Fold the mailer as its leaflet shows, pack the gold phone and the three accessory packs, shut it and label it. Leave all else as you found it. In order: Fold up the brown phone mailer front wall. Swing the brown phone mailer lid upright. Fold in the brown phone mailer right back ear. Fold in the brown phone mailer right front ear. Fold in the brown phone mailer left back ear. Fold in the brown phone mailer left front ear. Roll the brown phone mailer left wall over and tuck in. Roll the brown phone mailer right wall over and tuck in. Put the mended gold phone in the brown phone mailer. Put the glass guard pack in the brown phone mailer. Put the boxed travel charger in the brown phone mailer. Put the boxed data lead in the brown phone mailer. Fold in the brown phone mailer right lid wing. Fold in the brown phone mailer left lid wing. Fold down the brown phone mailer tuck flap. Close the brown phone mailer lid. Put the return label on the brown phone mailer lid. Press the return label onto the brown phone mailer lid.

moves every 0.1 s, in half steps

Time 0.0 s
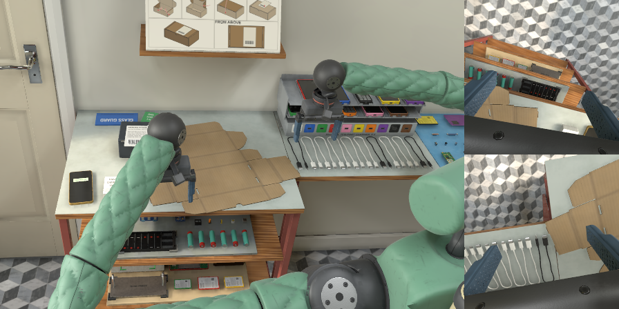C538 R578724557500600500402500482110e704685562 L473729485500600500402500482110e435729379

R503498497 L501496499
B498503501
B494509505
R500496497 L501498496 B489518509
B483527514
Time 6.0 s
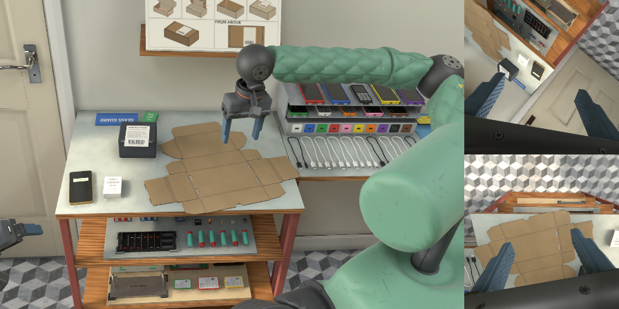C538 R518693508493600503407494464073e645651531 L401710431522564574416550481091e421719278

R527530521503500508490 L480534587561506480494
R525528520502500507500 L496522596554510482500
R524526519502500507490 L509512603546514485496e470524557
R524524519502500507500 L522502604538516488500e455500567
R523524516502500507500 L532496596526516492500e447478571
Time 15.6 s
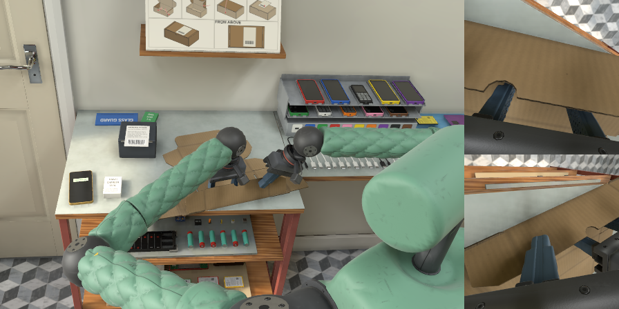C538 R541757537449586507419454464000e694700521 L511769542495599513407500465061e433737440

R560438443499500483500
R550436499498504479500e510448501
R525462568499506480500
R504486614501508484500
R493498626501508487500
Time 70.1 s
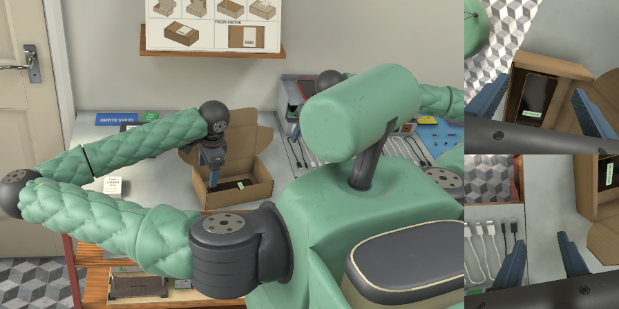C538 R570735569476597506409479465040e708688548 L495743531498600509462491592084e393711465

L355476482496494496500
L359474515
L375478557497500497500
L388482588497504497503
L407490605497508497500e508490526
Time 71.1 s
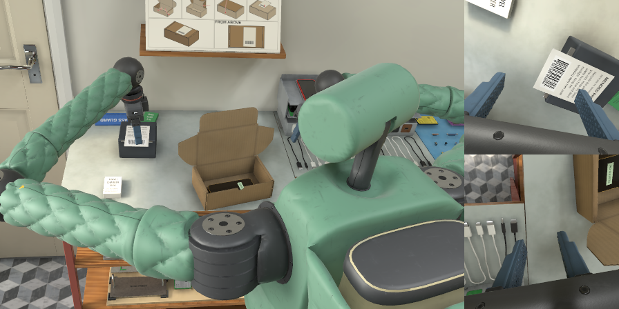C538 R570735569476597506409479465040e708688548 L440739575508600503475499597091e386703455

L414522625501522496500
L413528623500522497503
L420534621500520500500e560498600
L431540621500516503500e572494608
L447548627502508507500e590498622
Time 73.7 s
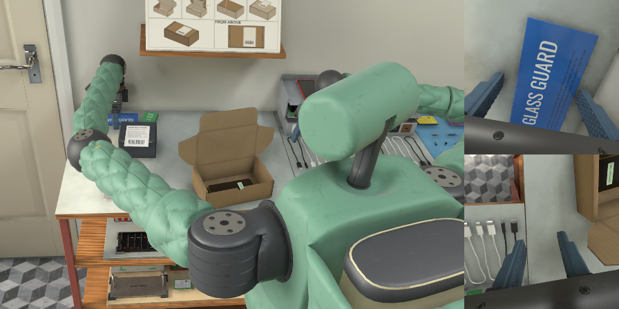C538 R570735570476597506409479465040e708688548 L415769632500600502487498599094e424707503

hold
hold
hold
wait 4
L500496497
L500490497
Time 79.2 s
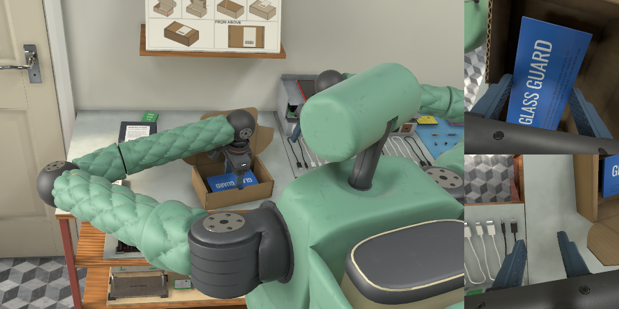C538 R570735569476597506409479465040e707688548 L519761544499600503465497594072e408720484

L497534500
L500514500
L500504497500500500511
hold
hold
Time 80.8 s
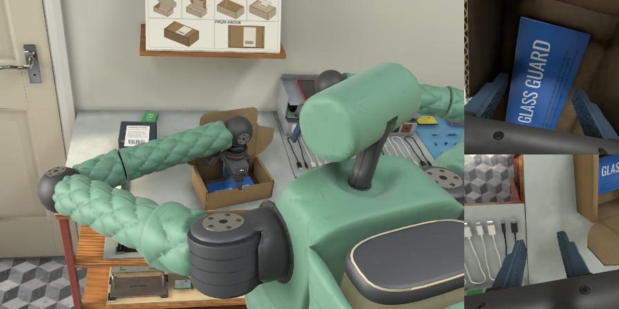C538 R570735569476597506409479465040e708688548 L519766545500600501466499594083e409722483

L500434494509500502500
L496404486513498504500
L484400472514490502500
L443420459508474497500
L400450447501458490497
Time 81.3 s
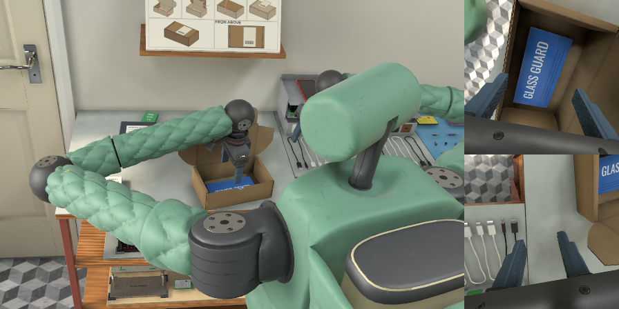C538 R570735570476597506409479465040e708688548 L514745540498599510458490590083e403713480

L371476448498448487500
L363490457498444487500e418488361
L366506473500444492500
L366516487498444496500
L368526502499446499500
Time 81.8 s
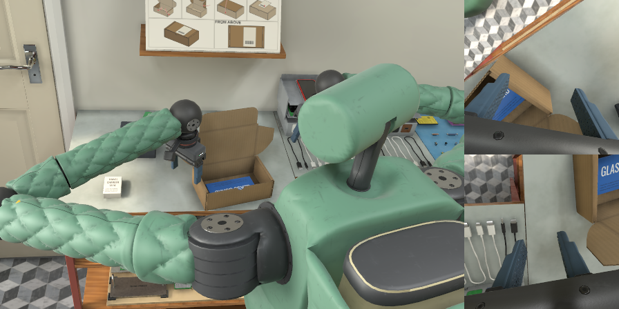C538 R570735569476597506409479465040e708688548 L483744531503599510423496563080e384710446

L368532515496446499497
L367536525493448499497
L367532528493448499500
L368532523491448498500e491494462
L372530519490448499500
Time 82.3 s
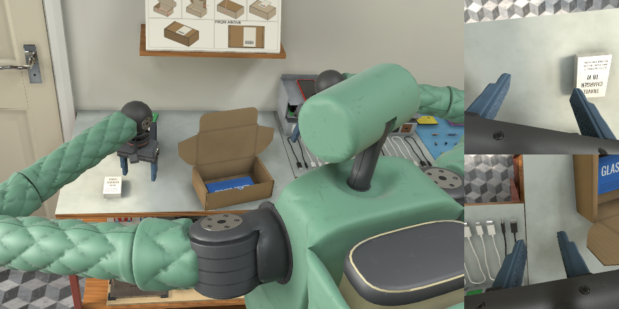C538 R570735570476597506409479465040e708688548 L446753537501600504401500516077e378709428

L392524512492456500500
L414520508496464502500
L452510502499478501500
hold
hold
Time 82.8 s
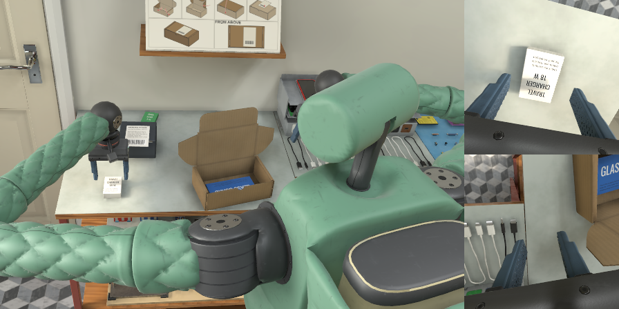C538 R570735569476597506409480465040e708688548 L427758539501600500401501490077e377709423

L503496500
hold
hold
L503498500
hold
L503496500
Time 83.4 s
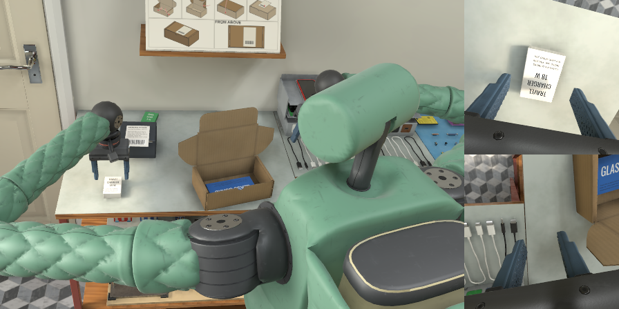C538 R570735569476597506409479465040e708688548 L428758539500600500401500490077e377709423

hold
hold
hold
L503528497500500500494
L503554497500498500493
L503558497
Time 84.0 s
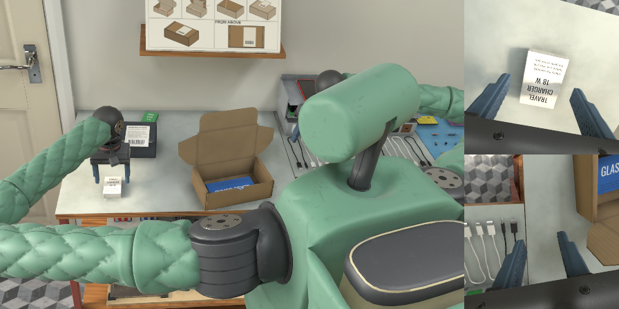C538 R570735569476597506409479465040e708688548 L428762539500600500401500490077e378711423

L501538499
L501516499
L503502497500500500476
hold
hold
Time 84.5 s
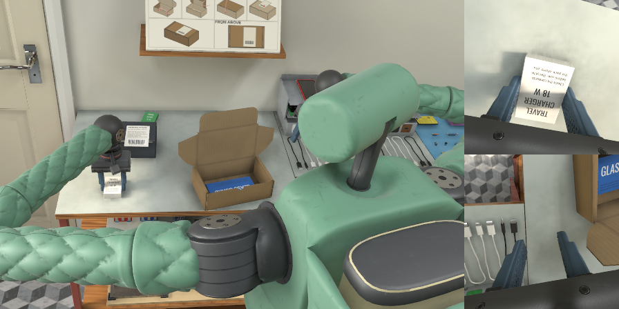C538 R570735569476597506409479465040e708688548 L428769539500600500401500489051e378713423

hold
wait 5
L500490500
L500480500
L501464499
L501454499e498484511
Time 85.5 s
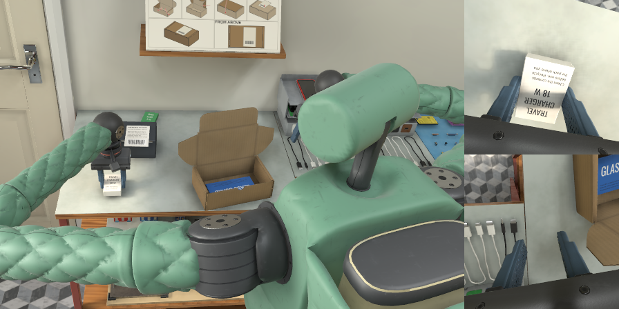C538 R570735569476597506409479465040e708688548 L428766539500600500401500489051e378712423

L501466499
hold
L501496499
hold
L506494497
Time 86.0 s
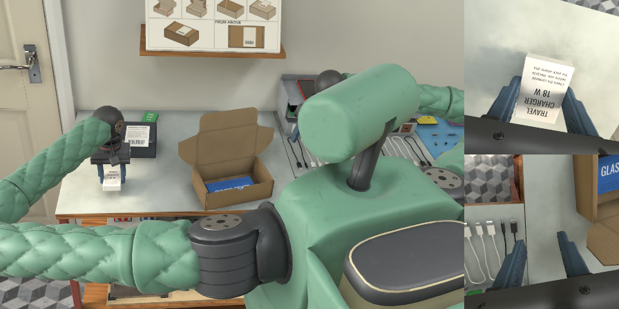C538 R570735569476597506409479465040e708688548 L428762539500600500401500489051e378710423

L536486490503498500500
L570474482507494498500
L602466474510492498500
L619462467508490497500
L627460467506488497500
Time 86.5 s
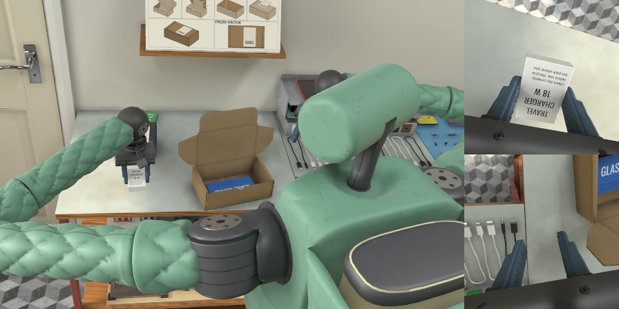C538 R570735569476597506409479465040e708688548 L450755534501600506402502483051e378711425

L632458471506488497500e519514563
L634460484506490500500e525514585
L633462496504492501500e533520603
L634468510503492500500e548526622
L633476520503490503500e559520634
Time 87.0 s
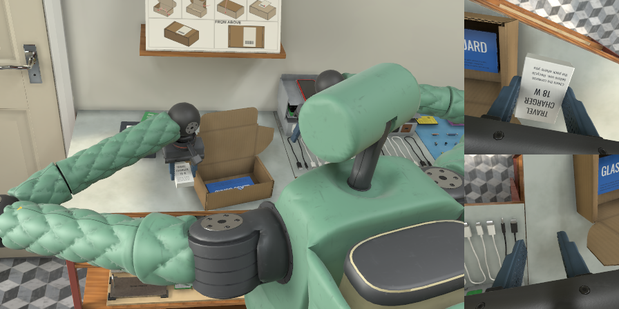C538 R570735570476597506409479465040e708688548 L485746532500599510404503474051e386715447

L633486526502488504500
L625498529502488504500
L592528527497490500500e556498594
L549560520491494498500e532498548
L512574514490496496500e515520511
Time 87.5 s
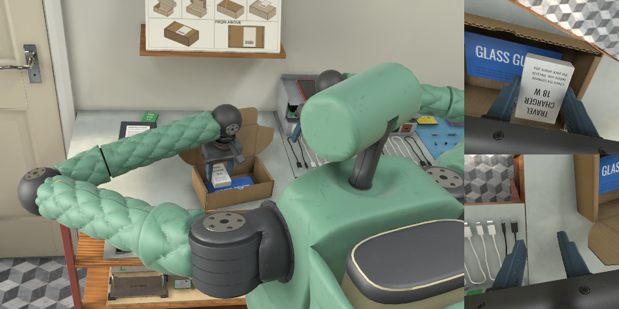C538 R570735570476597506409479465040e708688548 L508753539498600506406500466051e400717474

L499576507488500495500e511538497
L494554503493500496500
L497534500496500499500
L499514499
L499502499500500500510
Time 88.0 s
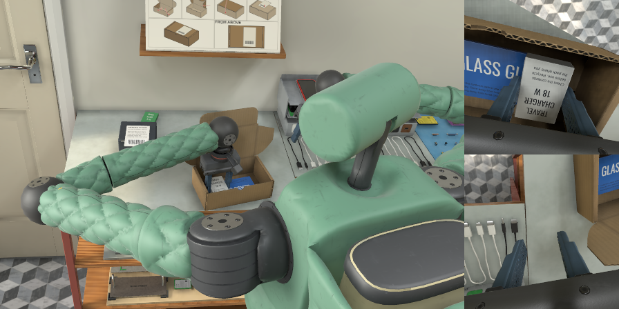C538 R570735570476597506409479465040e708688548 L508764540499600501406500466051e402723474

hold
hold
hold
hold
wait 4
L498498496
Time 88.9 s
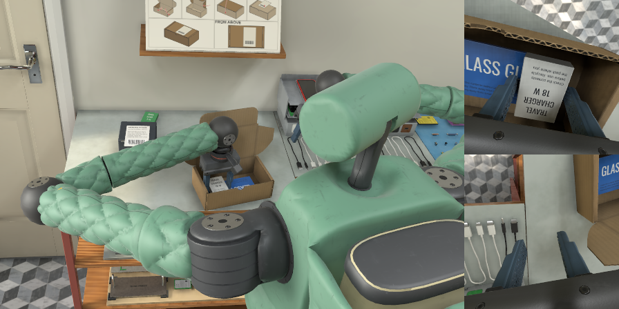C538 R570735570476597506409479465040e708688548 L508764540499600501406500466061e402723473

hold
hold
hold
L498462496504500501500
L497428492510500504500
L478406483517504502500
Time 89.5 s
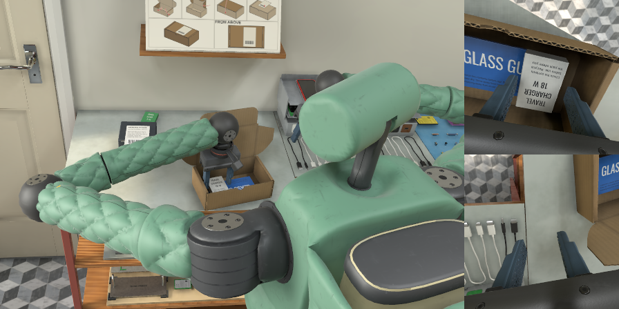C538 R570735570476597506409479465040e708688548 L507757540498600505406500466061e401720474

L451408474521506500500
L408426473524510495500
L377454478521516492503e417462357
L359470489519518491500e423466338
L356472501522518490503e438468339
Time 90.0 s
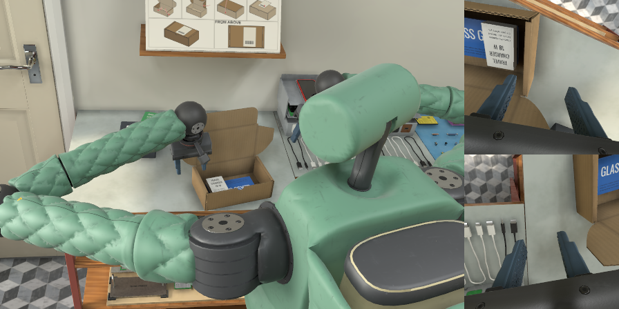C538 R570735569476597506409479465040e708688548 L483742535505597523403510477064e383709445

L361474528524516492500e456476363
L377478556524514495503e477486412
L400484590520512496500e493498472
L418490617518510498500e505508521
L437496632517508496500e514518553
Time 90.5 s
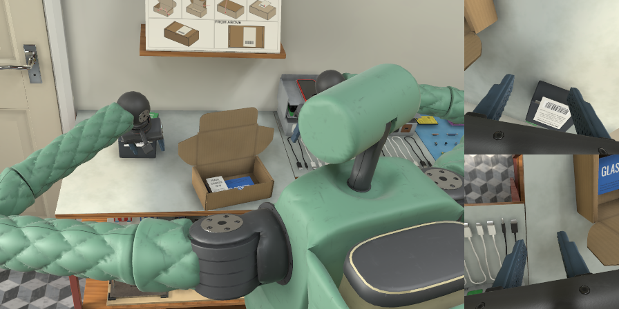C538 R570735569476597506409479465040e708688548 L453737552514591540402519492069e377705426

L446498640517510496504e520524570
L453500641515512495500e527526584
L457502639513512495500e531526590
L460510642510512498500e541528604
L466520639506514500503e548524614
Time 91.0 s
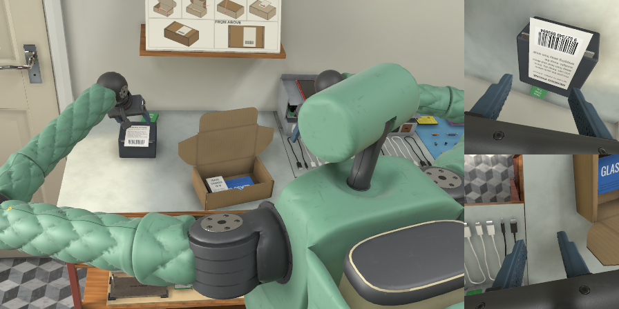C538 R570735569476597506409480465040e708688548 L439738589522585548403523505073e383710445

L477534636500514506500e557518622
L489550628495512512500e567512631
L514568618487510520500
L532582605477508528500
L545580584475504531500
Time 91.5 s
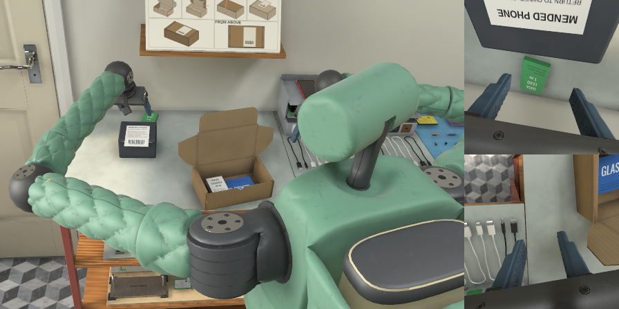C538 R570735569476597506409480465040e708688548 L437751618519589540402514514076e400712476

L544568559477500528500
L531540531485500519500
hold
hold
hold
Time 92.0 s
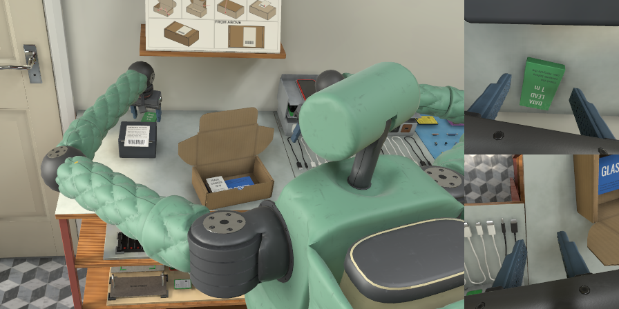C538 R570735569476597506409479465040e708688548 L443763629504596528401500514076e411711490

hold
hold
L503498500
L503498500
L501498499
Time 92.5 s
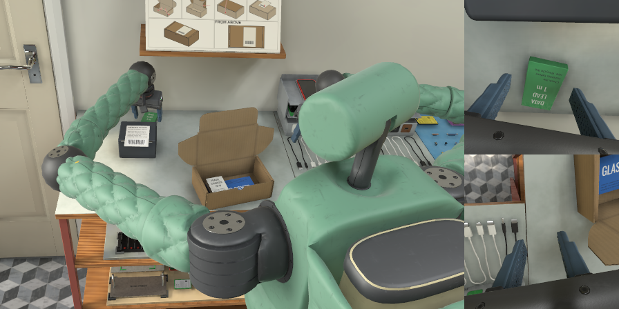C538 R570735570476597506409479465040e708688548 L444763630504596528401500514076e411711490

hold
hold
hold
L499510499500500500492
L497522497
L497526497
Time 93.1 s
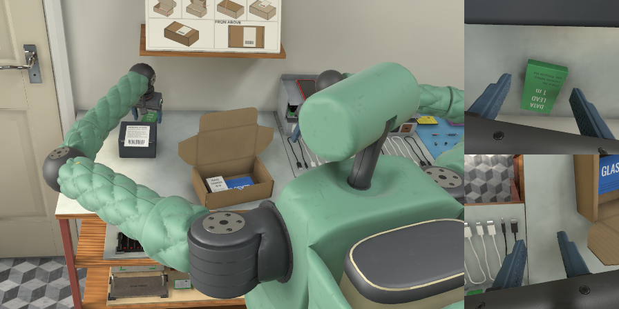C538 R570735569476597506409479465040e708688548 L444766630504596527401500514073e412712490

L499518499
L500508497e512502511
L500500497501498501477e512500514
hold
hold
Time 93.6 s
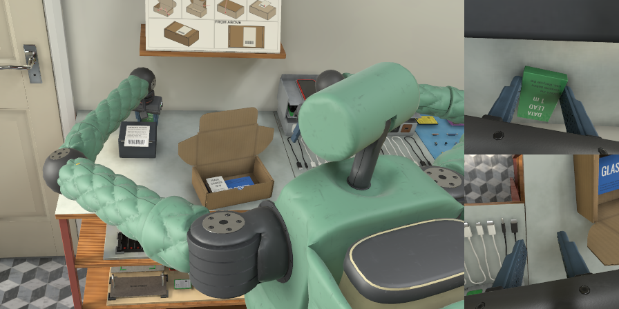C538 R570735569476597506409479465040e708688548 L444769630503596528401500513049e412713490

hold
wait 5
L500492497
L500486497
L499472499
L498464496
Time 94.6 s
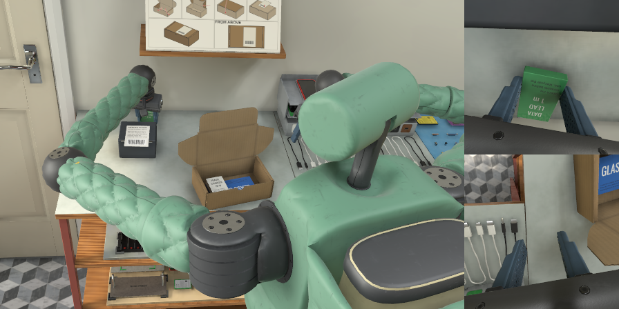C538 R570735570476597506409479465040e708688548 L444766630503596528401500513049e411712490

L498472496
hold
hold
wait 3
L498494496
hold
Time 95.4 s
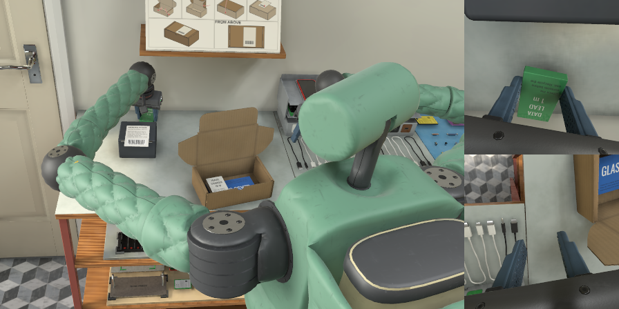C538 R570735569476597506409479465040e708688548 L443763630503596528401500513049e411711490

L497496497
hold
hold
L485466478503498484500
L468436455506496470500
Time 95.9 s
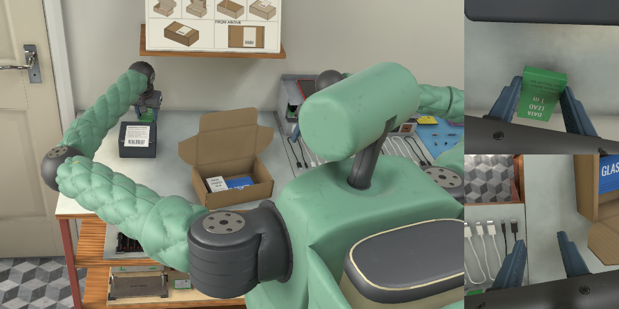C538 R570735570476597506409479465040e708688548 L443761628506596528401503513049e409711488

L454412431507494460500e444502431
L462408414502494459500e445500426
L477408398494494462500e450498427
L494422384486496471500e456494433
L515446376477496484500e463488442
